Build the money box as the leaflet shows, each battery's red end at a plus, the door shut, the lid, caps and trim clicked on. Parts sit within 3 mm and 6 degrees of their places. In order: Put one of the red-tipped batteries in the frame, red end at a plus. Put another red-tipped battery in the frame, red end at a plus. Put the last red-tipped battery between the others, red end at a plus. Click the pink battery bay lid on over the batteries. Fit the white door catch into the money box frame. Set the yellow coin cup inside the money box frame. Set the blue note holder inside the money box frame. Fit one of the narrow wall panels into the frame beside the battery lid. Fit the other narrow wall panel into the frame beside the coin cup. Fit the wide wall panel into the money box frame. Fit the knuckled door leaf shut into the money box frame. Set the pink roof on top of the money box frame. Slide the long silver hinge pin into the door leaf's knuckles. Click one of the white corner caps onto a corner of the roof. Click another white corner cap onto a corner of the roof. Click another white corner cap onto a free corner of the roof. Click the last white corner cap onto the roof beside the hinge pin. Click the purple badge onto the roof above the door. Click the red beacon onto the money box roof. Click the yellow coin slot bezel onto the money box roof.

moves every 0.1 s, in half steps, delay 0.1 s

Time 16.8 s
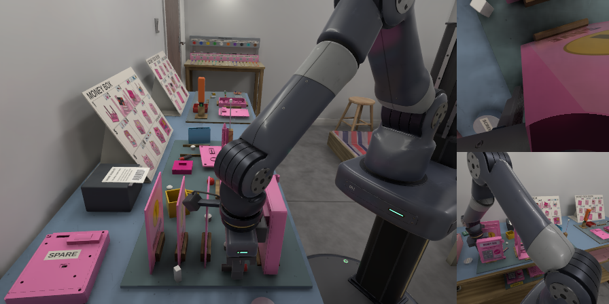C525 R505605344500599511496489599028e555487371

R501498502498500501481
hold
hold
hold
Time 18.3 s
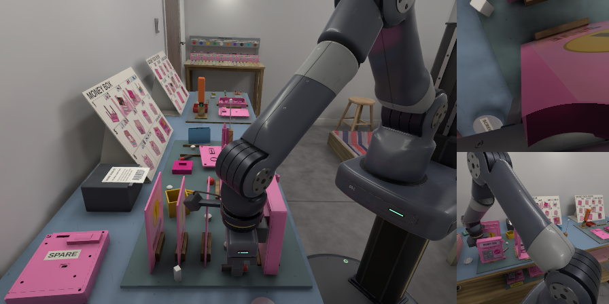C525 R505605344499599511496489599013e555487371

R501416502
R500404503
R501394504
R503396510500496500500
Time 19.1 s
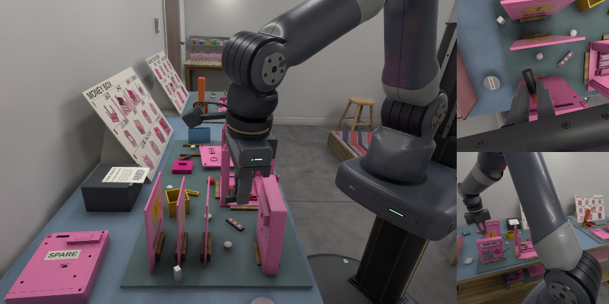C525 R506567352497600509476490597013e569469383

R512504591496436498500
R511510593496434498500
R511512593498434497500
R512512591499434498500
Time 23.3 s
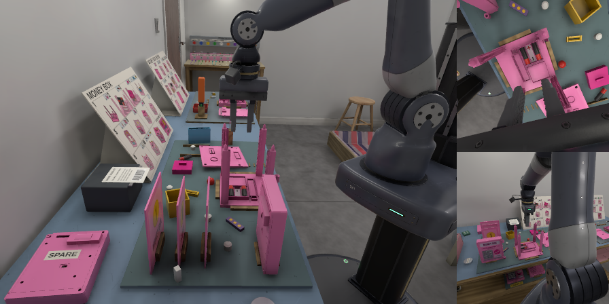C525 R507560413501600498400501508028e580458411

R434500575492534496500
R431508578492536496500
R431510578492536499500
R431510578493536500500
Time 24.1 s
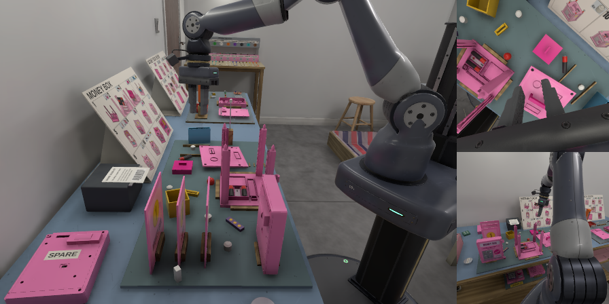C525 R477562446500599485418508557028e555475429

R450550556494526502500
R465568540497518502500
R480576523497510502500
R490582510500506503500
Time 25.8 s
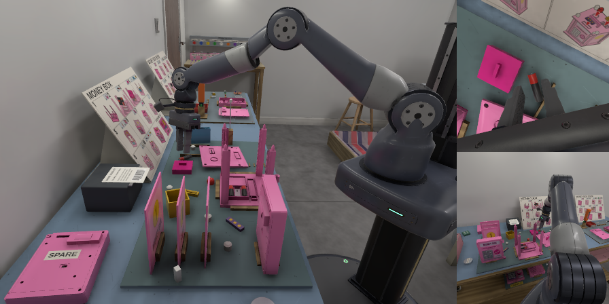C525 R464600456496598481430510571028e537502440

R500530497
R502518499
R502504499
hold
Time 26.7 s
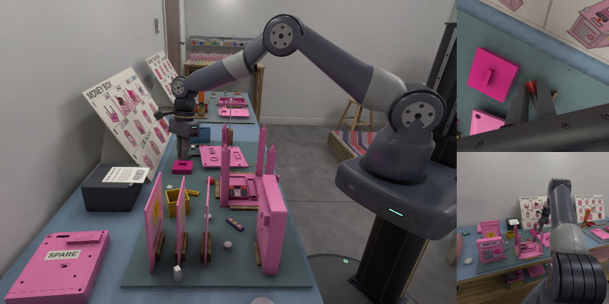C525 R464605455496598481430511571014e535506440

hold
R502498499500500500495
R502498499500500500504
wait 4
R502470499
R502438499
R502410499
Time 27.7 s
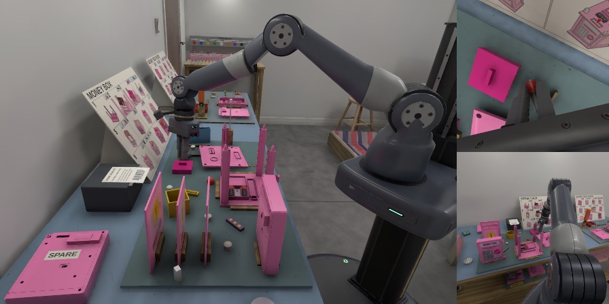C525 R464603455496598481431511571013e536505440

R503396498
R508388491501496502500
R518394481501490502500
R534408462501482502500
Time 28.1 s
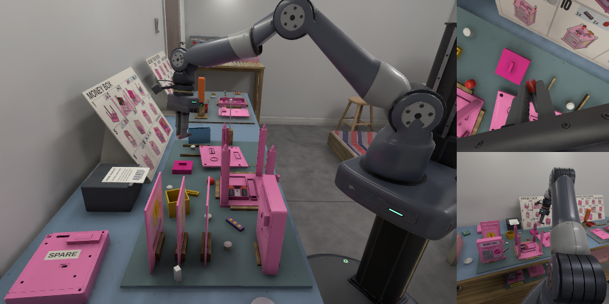C525 R464582455495598482430510571013e541494438

R550424444501474502500
R562446430501470502500
R569460419502466503500
R571468418502464503500
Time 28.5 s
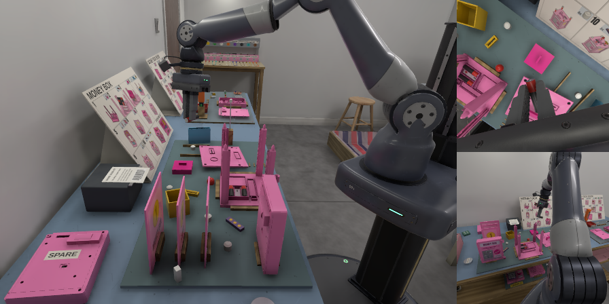C525 R474565443497598482418508557013e552479430

R571470418502462503500
R571472418502462503500
R571472418501464504500
R571474418500464503500
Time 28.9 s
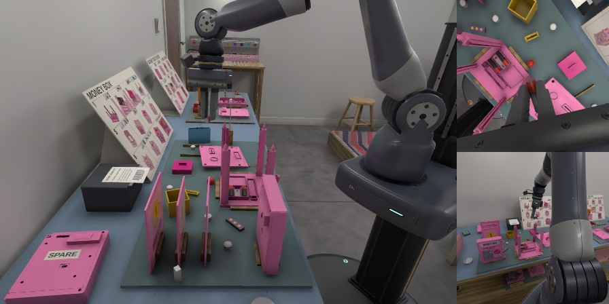C525 R489559425498599484405504532013e566466420

R569482419500464503500
R562510427500466503500
R552540440500472503500
R534568462500482503500
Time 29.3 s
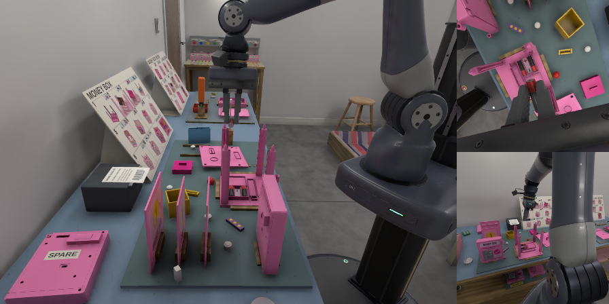C525 R504557408500599484400501506013e578459413

R515584481498492501500
R505590494
R502588499500500500500
R501588502
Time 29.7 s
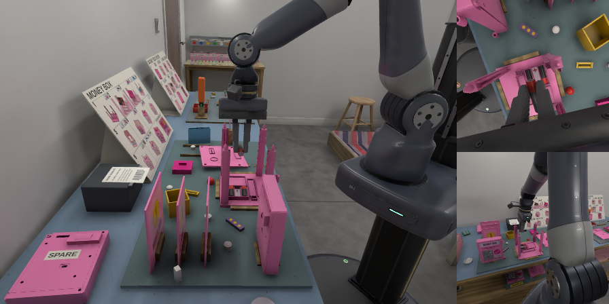C525 R508574402501599483400500497013e573462412

R501586502
R501574502
R501556502
R500530500
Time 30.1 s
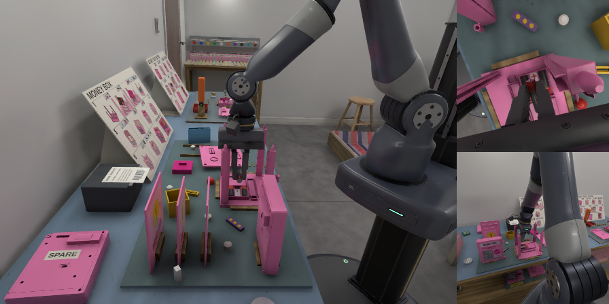C525 R509593402501599483400500497013e561469412

hold
hold
hold
R501508502
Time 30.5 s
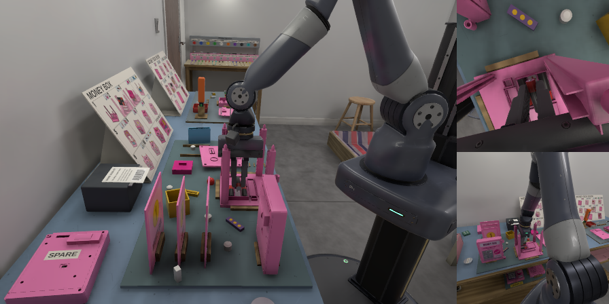C525 R508596402501599483400500497013e558471411

R501518502
R501520502
R501518502
hold
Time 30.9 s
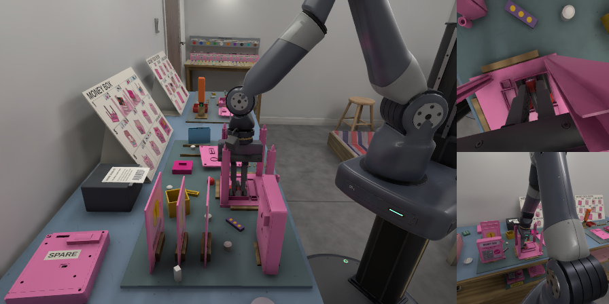C525 R508600402501599483400500497013e556472412

hold
R500500500
hold
R502500499500502500510
R503500500500502500507
hold
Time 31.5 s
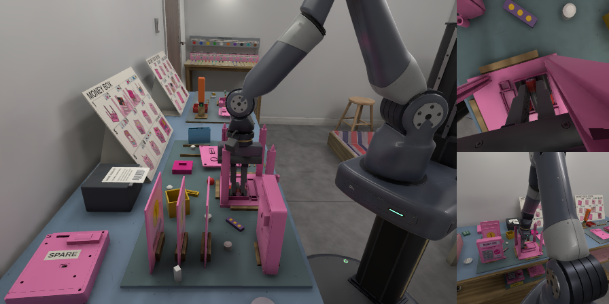C525 R508601402501599483400500498015e555473412

hold
hold
hold
R500474500500500500503
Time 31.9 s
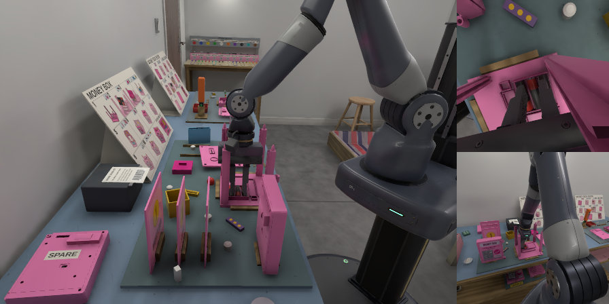C525 R509601402500599483400500498020e555473412

R497446502500502500500
R490422510500510500500
R481414522502524499497
R465428537504542499500
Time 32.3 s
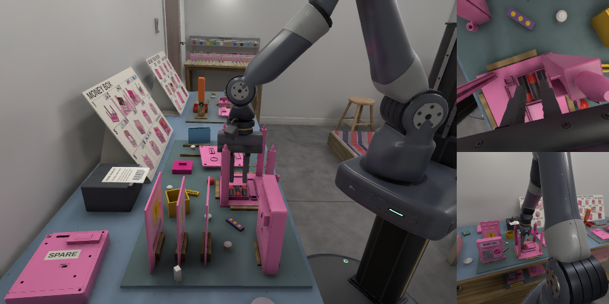C525 R507591403500599484400500501023e561468412

R452456549507556500500
R447478556508562497500
R445492557508566497500
R447500556508566497500
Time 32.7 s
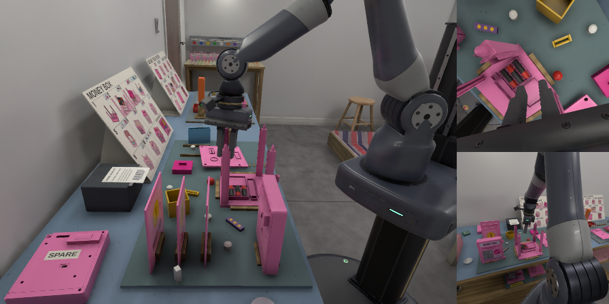C525 R498580413495599489408500539020e564467415

R447500556505564496500
R447500556505564496500
R449500555505566494500
R449500555505566494500
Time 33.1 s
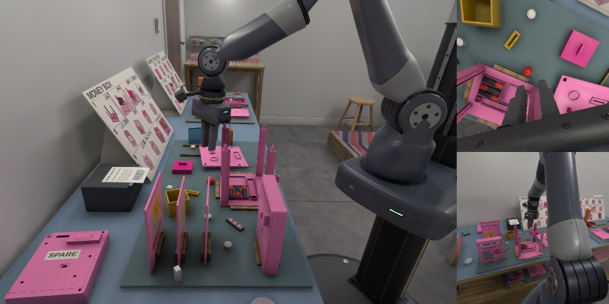C525 R486580425495600496438500578020e557472419

R449504555504564495500
R455518550502558496500
R463536544501550494500
R477544525502532496500
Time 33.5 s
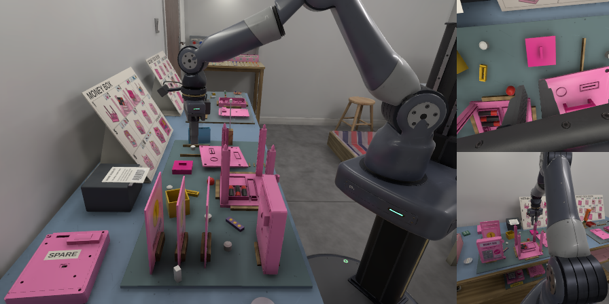C525 R475582437498600500481500598020e548481423

R490542510502514499500
R498524501
hold
hold
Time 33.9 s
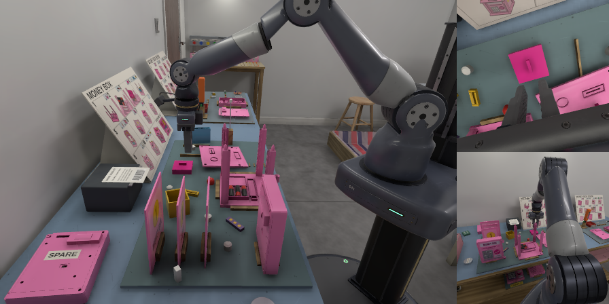C525 R471590441501600501496499600020e542488426

hold
R494514499
R487532500
R484542499
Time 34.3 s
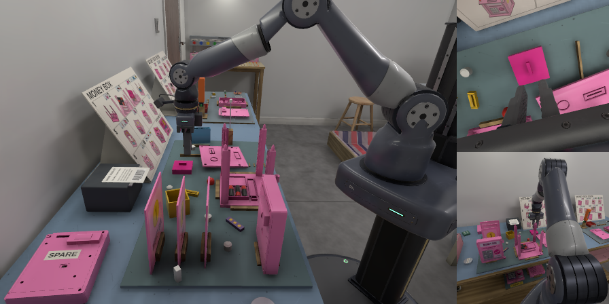C525 R470592441501600501496499600020e541489426

R487542500
R493536500
R497528500
R500516500
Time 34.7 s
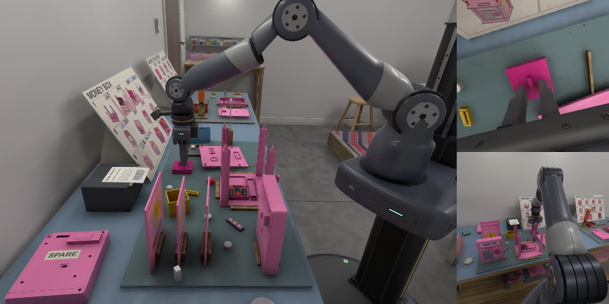C525 R468601441501600501496499600020e537496426

hold
hold
R503498500500500500480
hold
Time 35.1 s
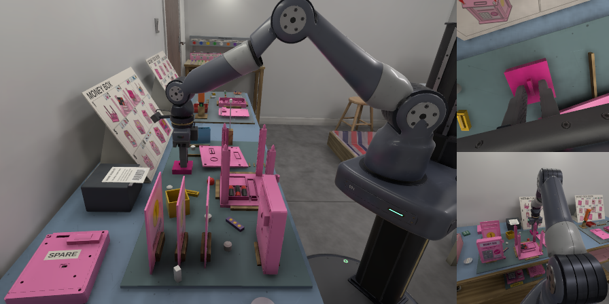C525 R467603441501600501496499600020e536497426

hold
hold
hold
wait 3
R502470499
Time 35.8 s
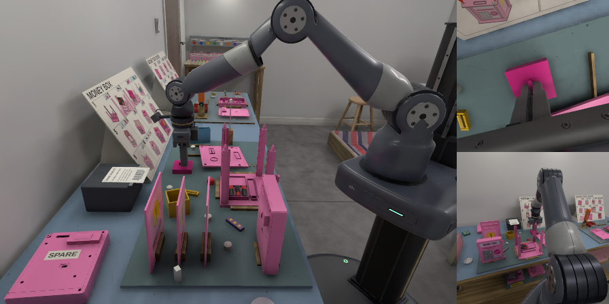C525 R468603441501600501496499600005e536497426

R502440499
R503412498
R506398498500496500500
R514390489500484500500
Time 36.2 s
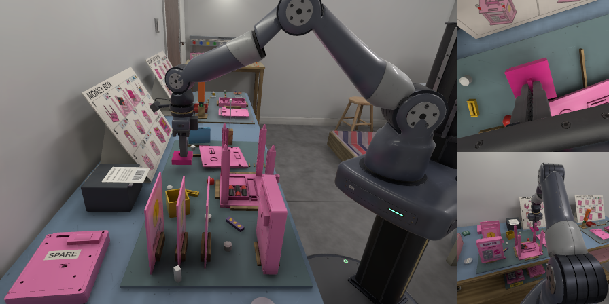C525 R468592441501600501496499600005e540491426

R529398478500472500500
R543412464500456500500
R556428455500442500500
R561444448499434498500
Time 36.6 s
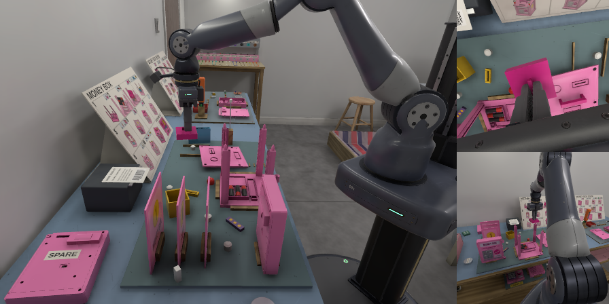C525 R473570436500600501475499597005e550478422

R564454449499432498500
R565458447500430500500
R567456446500430500500
R564458446499430498500
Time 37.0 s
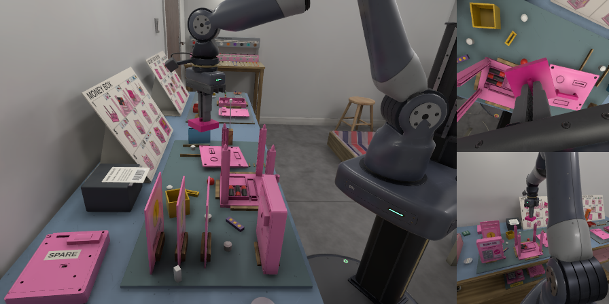C525 R487559425500600501431499572005e564467416

R563460447500430497500
R564472449502430499500
R562490450500434500500
R550530460500446500500
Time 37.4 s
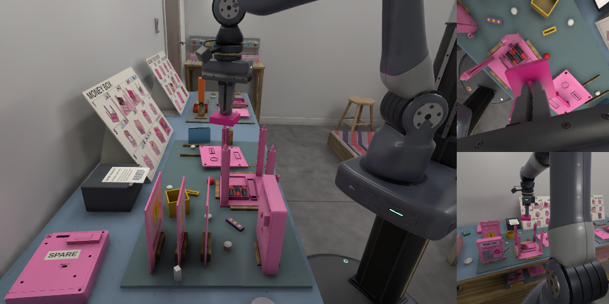C525 R501551413500600502404500527005e578459412

R532566473499464498500
R516586488499482498500
R505588496
R502588499
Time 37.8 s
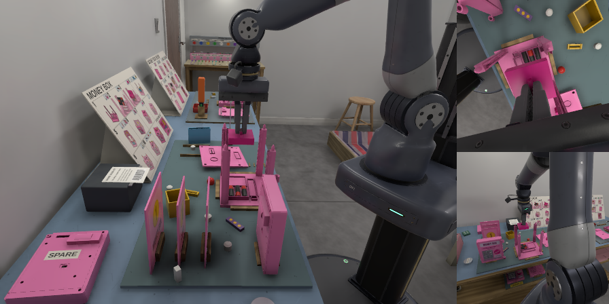C525 R508563407500600501400500497005e579459409

R500588500
R501588502
R501584502
R501572502
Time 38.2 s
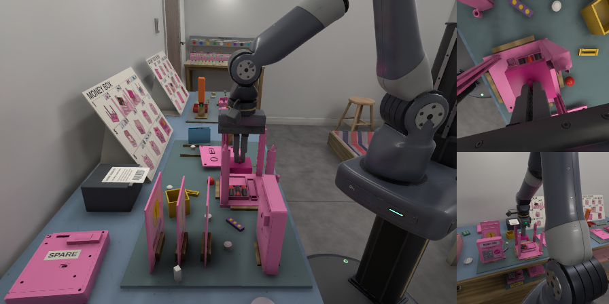C525 R508582406501600501400501497005e568464409

R501554502
R500530500
R500508500
hold
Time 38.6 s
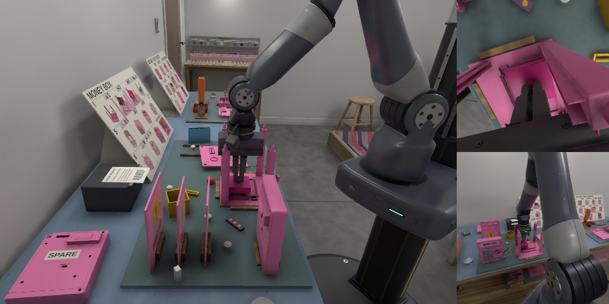C525 R508595406500600501400500497005e560470408

hold
R503508500
R503520500
R500524500
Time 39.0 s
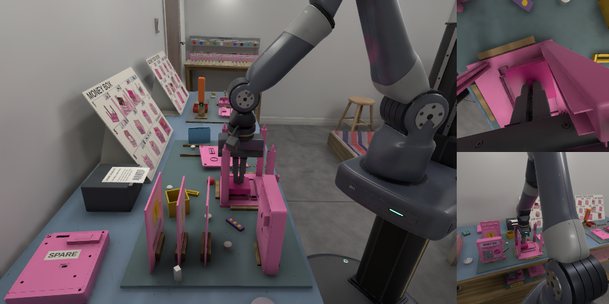C525 R509596406500600501400500497005e559470408

R500520500
R501512502
R501504502
hold
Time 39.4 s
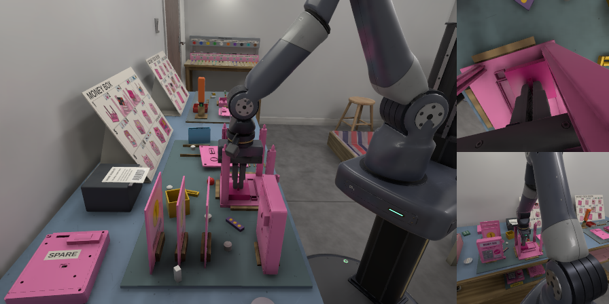C525 R508600406500600501400500497005e557472408

hold
R500508500
R500518500
R503524500
R501530502
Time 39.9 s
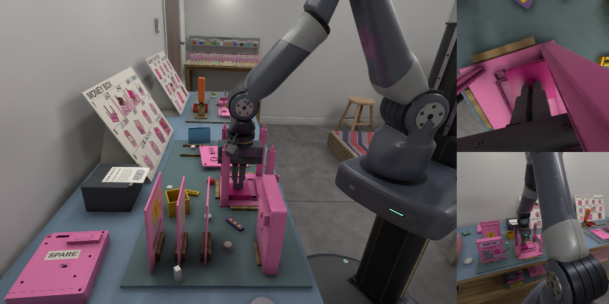C525 R508601406500600501400500497005e556473408

R501532502
hold
hold
R501516502
